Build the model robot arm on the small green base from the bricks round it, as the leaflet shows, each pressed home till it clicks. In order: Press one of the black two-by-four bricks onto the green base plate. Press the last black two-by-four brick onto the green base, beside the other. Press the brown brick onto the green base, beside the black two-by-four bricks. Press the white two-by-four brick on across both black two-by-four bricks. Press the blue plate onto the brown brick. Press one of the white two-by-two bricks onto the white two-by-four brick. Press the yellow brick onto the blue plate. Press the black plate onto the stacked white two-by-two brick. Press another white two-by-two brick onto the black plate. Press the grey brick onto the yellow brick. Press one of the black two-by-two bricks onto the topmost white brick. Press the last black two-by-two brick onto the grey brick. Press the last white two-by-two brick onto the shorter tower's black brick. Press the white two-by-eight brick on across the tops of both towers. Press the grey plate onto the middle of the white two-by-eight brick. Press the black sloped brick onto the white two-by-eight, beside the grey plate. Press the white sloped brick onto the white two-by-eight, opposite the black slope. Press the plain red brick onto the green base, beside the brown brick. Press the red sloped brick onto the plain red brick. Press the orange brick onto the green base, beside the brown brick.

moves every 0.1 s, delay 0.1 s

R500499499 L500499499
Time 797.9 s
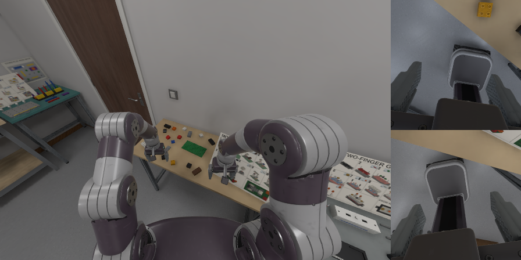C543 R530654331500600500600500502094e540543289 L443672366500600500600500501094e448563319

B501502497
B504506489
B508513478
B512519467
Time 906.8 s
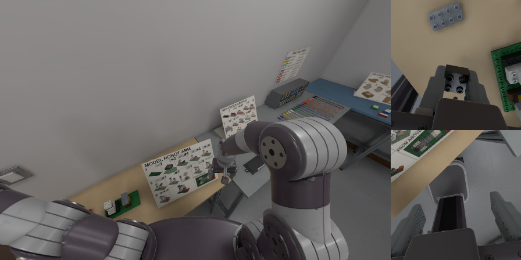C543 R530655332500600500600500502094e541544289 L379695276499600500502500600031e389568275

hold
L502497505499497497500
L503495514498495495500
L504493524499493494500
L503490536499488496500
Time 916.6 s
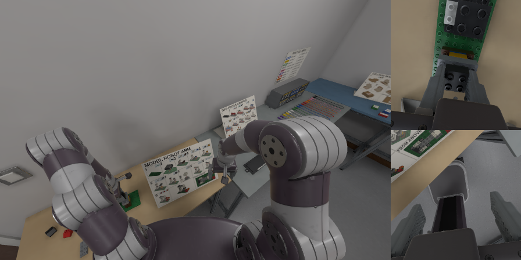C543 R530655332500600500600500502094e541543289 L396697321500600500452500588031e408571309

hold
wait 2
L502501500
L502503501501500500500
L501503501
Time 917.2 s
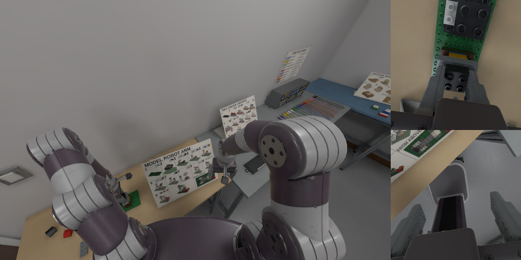C543 R530655332500600500600500502094e541543289 L396697321500600500452500588031e408571310

L501502500
L502502500
L502503500
L500501499
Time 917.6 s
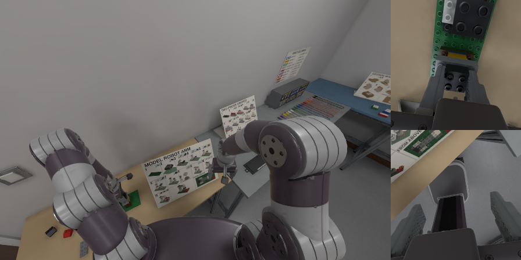C543 R530655332500600500600500502094e541543289 L397699321500600500452500588031e408572310

L499501499
L499501498
L500501497
L501499498
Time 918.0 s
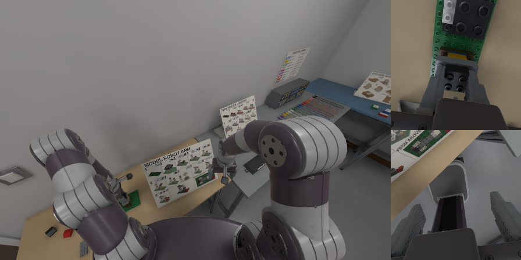C543 R530655332500600500600500502094e541543289 L396699321500600501452499588031e407573310

L502499500
L502504500
L501509499
L501509499
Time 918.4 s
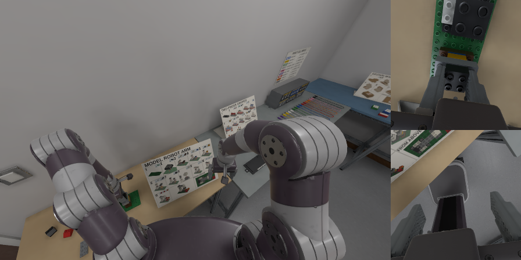C543 R530655332500600500600500502094e541543289 L396700321500600501452499588031e407574311

hold
L501503499
L501500499
hold
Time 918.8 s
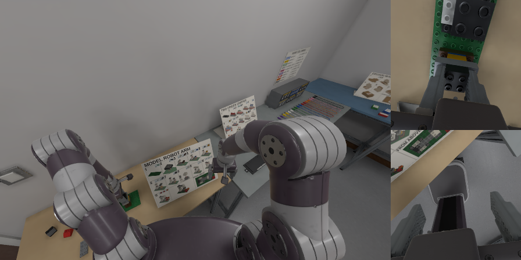C543 R530655332500600500600500502094e540543289 L396700321500600501452499588031e407573311

hold
hold
L501500499500500500519
hold
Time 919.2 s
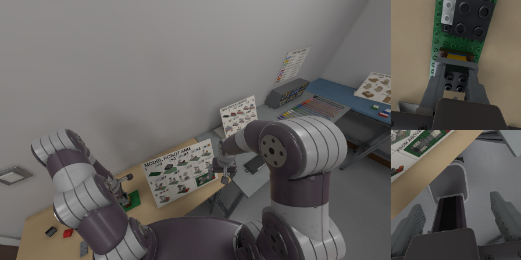C543 R530655332500600500600500502094e541543289 L396700321500600501452499588031e407573311

hold
hold
L501493499
L501483499
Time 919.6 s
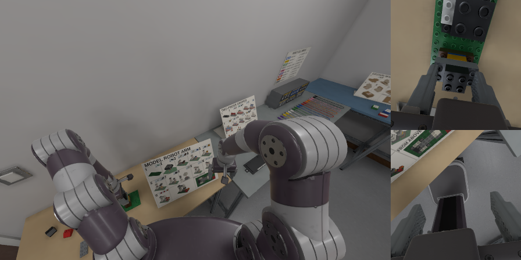C543 R530655332500600500600500502094e541543289 L397700321500600501452499588050e407573310

L502478503
L505480511500502500500
L510486524500504500515
L514493538500505500500
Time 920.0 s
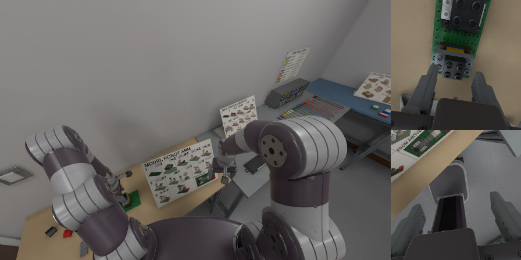C543 R530655332500600500600500502094e541543289 L398692325500600501454499589050e413567310

L516500547500505500500
L518505550500506500500
L518508551500506499500
L518510550501506499500
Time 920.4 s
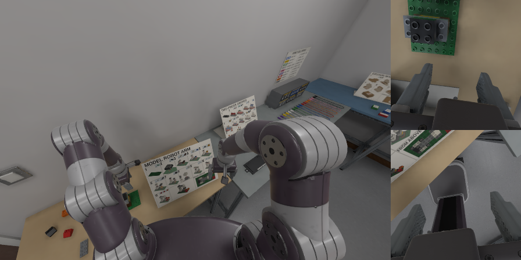C543 R530655332500600500600500502094e541543289 L404693344499600500461500592065e420572320

L518512550501506500500
L518514550501507500500
L518516550501507499500
L518518549502506499500
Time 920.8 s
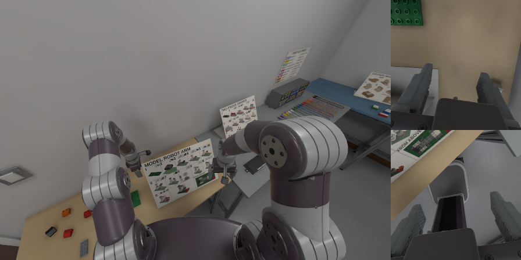C543 R530655331500600500600500502094e541543289 L411698365499600499470501595065e427584331

L516520546502506500500
L515522541501506500500
L511521531501506500500
L507518520502504500500
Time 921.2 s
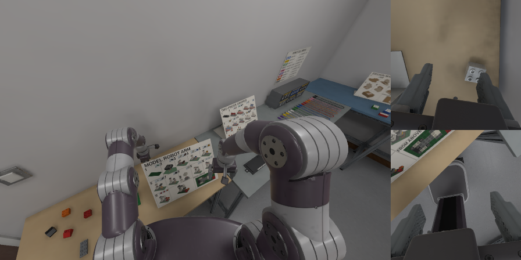C543 R530655331500600500600500502094e541543288 L417707383500600499478501597065e431600338

L504512509502503500500
L501505503
hold
hold
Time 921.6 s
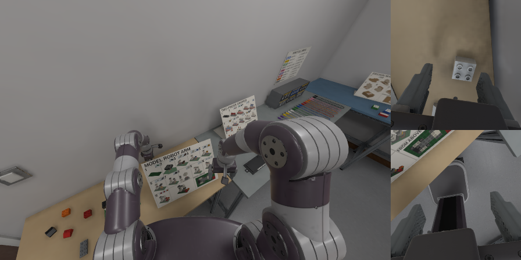C543 R530655331500600500600500502094e541543288 L418711387500600500482500598065e432604339

L501499499
L500502499
L499507498
L498510498
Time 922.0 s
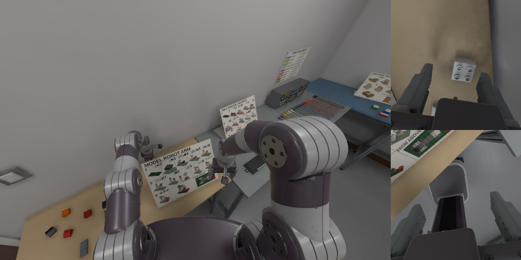C543 R530655331500600500600500502094e541543288 L418713387500600501481499598065e431605339

L499512498
L500510499
L500505500
L501502499
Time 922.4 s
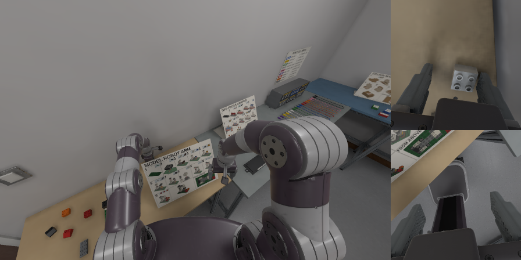C543 R530655331500600500600500502094e541543288 L418717387500600501481499598065e431609340

hold
hold
L500498499
L500498499500500500460
L500499499500500500460
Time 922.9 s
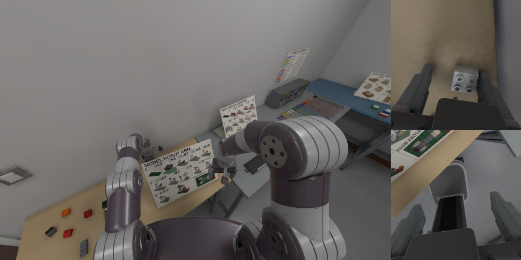C543 R530655331500600500600500502094e541543288 L418717387500600501481499598065e431609340

L501499499500500500460
hold
hold
L500499499
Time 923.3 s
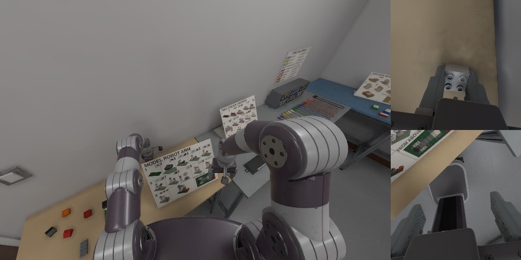C543 R530655331500600500600500502094e541543288 L417717387500600500481500598031e431609340

L500499499500500500490
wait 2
L500488498
L500477496500499500500
L497467486500498500500
L493464474500496500500
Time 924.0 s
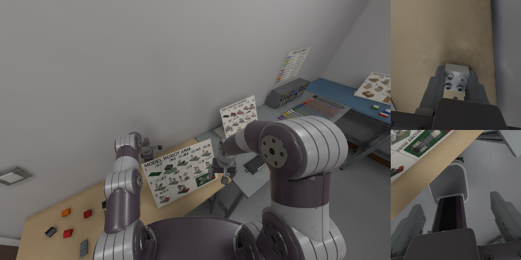C543 R530655331500600500600500502094e541543288 L417711386500600501481499598031e431601338

L489464463499493500500
L487469456499491500500
L485475451499491500500
L485479450499491500500
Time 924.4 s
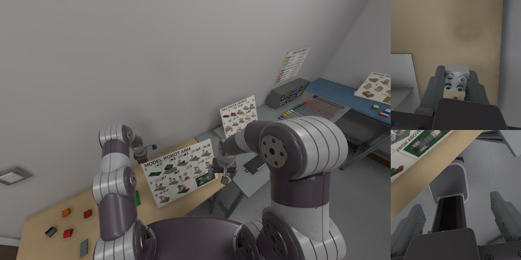C543 R530655331500600500600500502094e541543289 L412698371500600502471498596031e427582329

L485482449498490500500
L484485447498490500500
L484487447499490500500
L484489447499491500500
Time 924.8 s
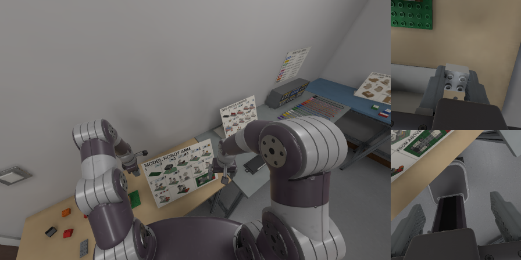C543 R530655331500600500600500502094e541543289 L406691350500600501458499591031e421570318

L484492447
L484494448499498501500
L486497455
L489501463
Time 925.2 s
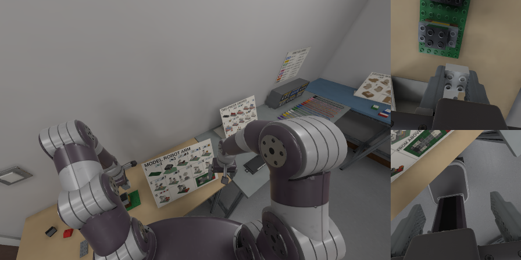C543 R530655332500600500600500502094e541543289 L399688329499600502452498588031e415564308

L494506477
L498510489
L500509496
L500505499
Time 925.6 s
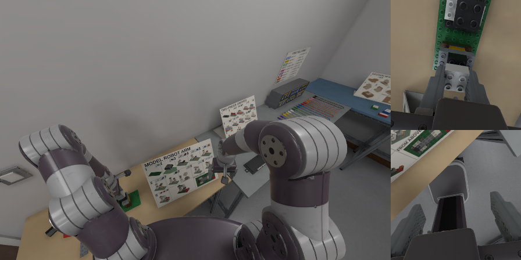C543 R530655332500600500600500502094e541543289 L397690321499600501452499588031e412566306

L501502499500500500500
L501500499
hold
hold
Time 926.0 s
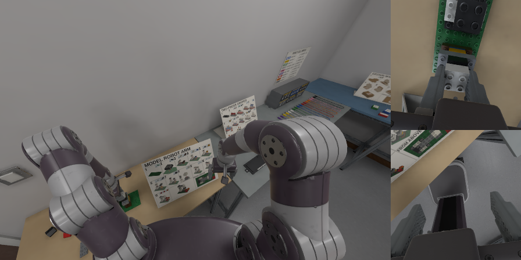C543 R530655332500600500600500502094e541543289 L397692321499600500452499588031e411567307

L501501499
L501504499500500499500
L501505500
L501504500
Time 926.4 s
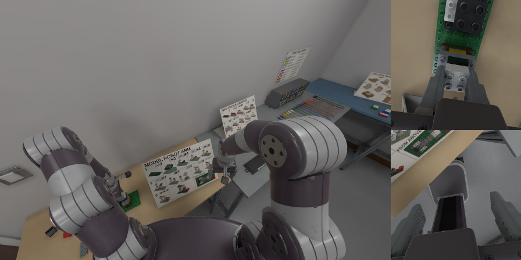C543 R530655332500600500600500502094e541543289 L397694321500600500452500588031e410568307

L500501499
L499500498
hold
L500499497
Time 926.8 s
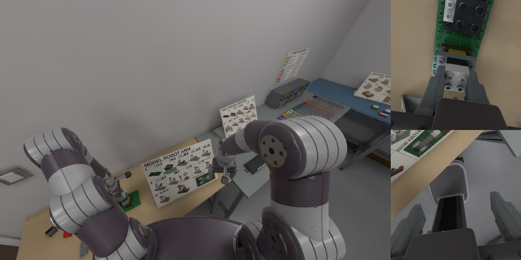C543 R530655332500600500600500502094e541543289 L396694321500600500452500588031e409569307

L502499498
L502499500
L502504501
L501509500
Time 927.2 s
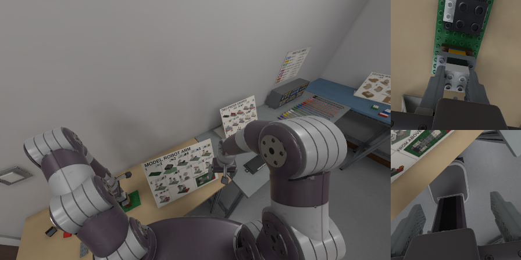C543 R530655332500600500600500502094e541543289 L397694321500600500452500588031e410569308

L500509499
hold
L500503500
L500500500
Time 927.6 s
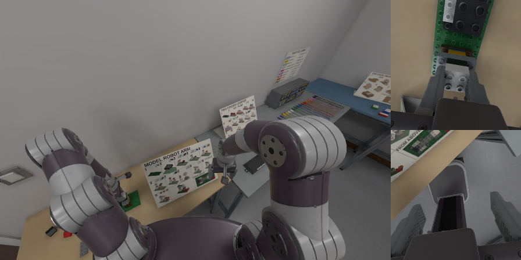C543 R530655332500600500600500502094e540543289 L396695321500600500452500588031e409570308

hold
L501500499
hold
hold
L501500499500500500519
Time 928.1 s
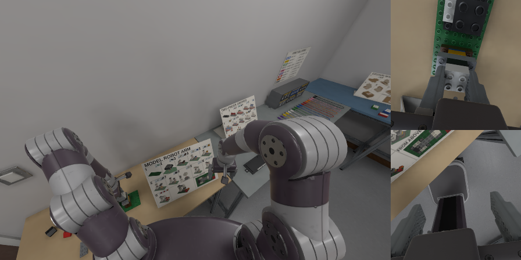C543 R530655332500600500600500502094e541543289 L396695321500600500452500588031e409569308

hold
hold
hold
L501493499
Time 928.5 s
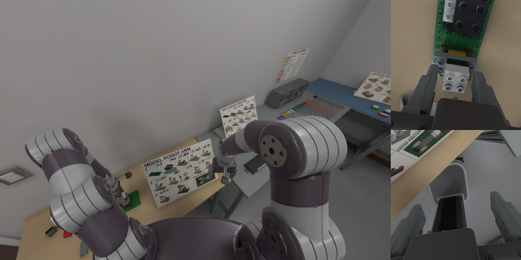C543 R530655332500600500600500502094e541543289 L397695321500600500452500588050e409570308

L501483499
L498475495500501500500
L493474486
L485479476500501500500
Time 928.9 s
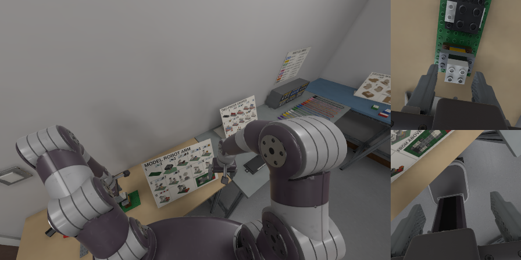C543 R530655332500600500600500502094e541543289 L395687319500600500453500588050e412563302

L476486465500502500500
L470493457500503500500
L469499454499503500500
L469503454499503501500
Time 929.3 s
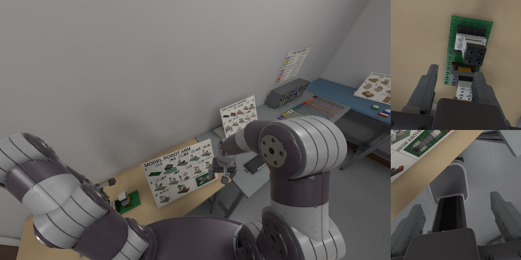C543 R530655332500600500600500502094e541543289 L384683303501600501456499590050e406560290

L469505455499503501500
L469506454
L469508454499502501500
L469510454499503501500
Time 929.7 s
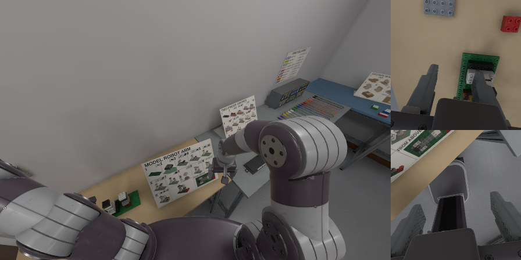C543 R530655332500600500600500502094e541543289 L371686284500600501459499591050e397564277

L469511455499503501500
L469512455499503501500
L469513455499503501500
L469515456499503501500
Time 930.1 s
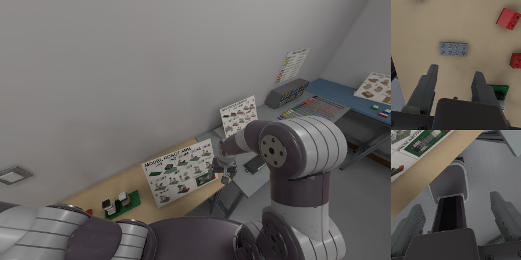C543 R530655332500600500600500502094e541543289 L358691265500600501463499593050e389571264

L469517456500503501500
L470519457
L471521457499502501500
L473524461499503501500
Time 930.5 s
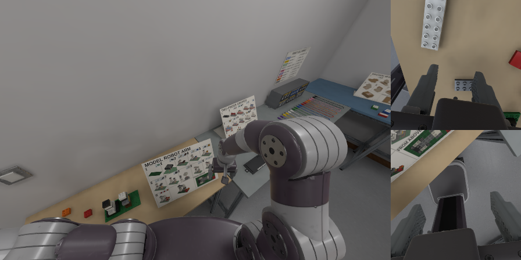C543 R530655332500600500600500502094e541543289 L346699247501600501466499594050e383582253

L476527466499503501500
L482526475499503501500
L490521485
L496514493
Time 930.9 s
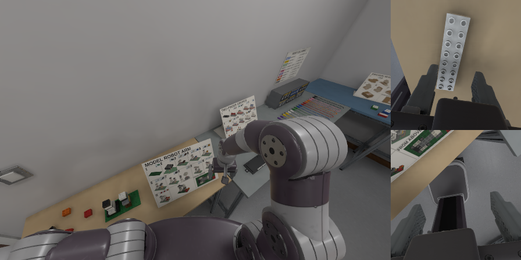C543 R530655332500600500600500502094e541543290 L338710236501600501470499595050e379596246

L499507498
hold
hold
hold
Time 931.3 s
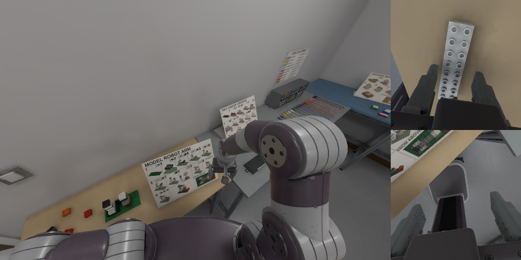C543 R530655332500600500600500502094e541543290 L337712236500600501470499595050e378597246

hold
hold
L501499501
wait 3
L503503498
L504508496500501500500
L503511496
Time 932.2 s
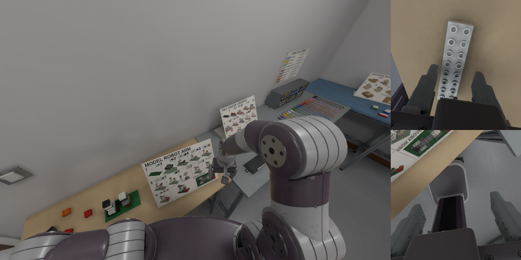C543 R530655332500600500600500502094e541543289 L338713235500600501470499595050e378599245

L502511498
L501507500
L501504501
hold
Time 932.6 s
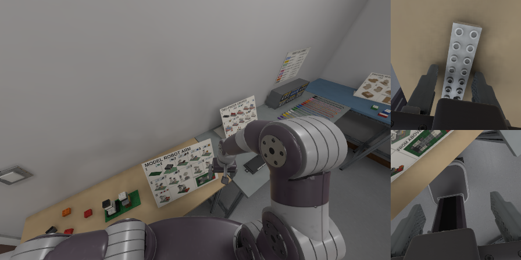C543 R530655332500600500600500502094e541543290 L338717235500600501471499596050e378602245

hold
L501498500500500501473
hold
L501499500
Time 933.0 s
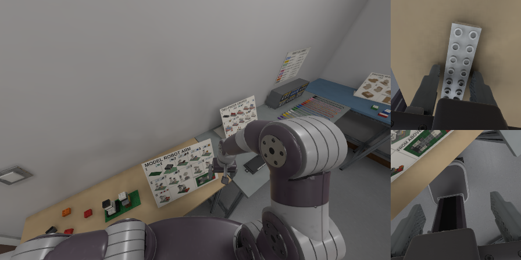C543 R530655332500600500600500502094e541543290 L338717235499600501471499596031e378602245

hold
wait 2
L501488501
L503475503
L508464511500499500500
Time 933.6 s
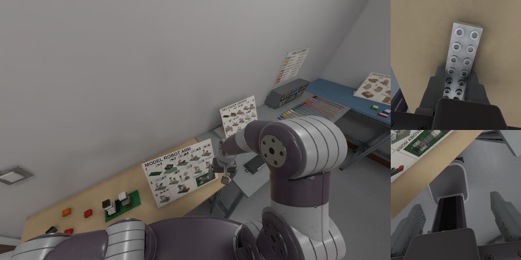C543 R530655332500600500600500502094e541543290 L338714235499600501471499596031e379597245

L514459521
L520459531500498499500
L525464537500497499500
Re500501500 L527470541500497499500e512463526
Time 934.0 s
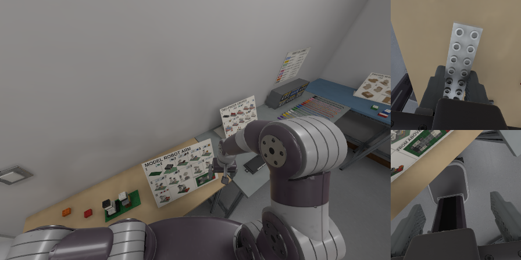C543 R530655332500600500600500502094e541543290 L344698245499600500468500595031e384580253

L529474544501497499500
L530478545501497499500
L530481546501496499500
L531483547500496499500
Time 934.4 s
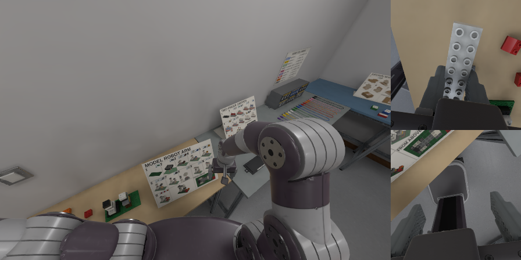C543 R530655332500600500600500502094e541544289 L355689263498600500464500593031e390568265

L532486547501497499500
L531488547501497499500
L531489548501497499500
L532491548501497499500
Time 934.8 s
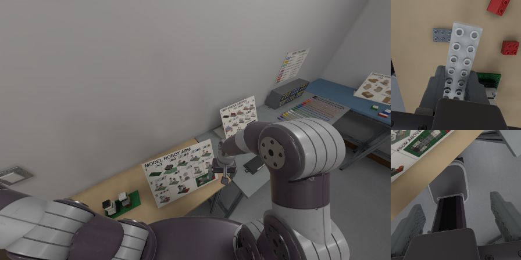C543 R530655332500600500600500502094e541544289 L367683282499600499459500591031e398561278

L532493548501497499500
L532496548501497499500
L531499547501497499500
L529504543501497499500
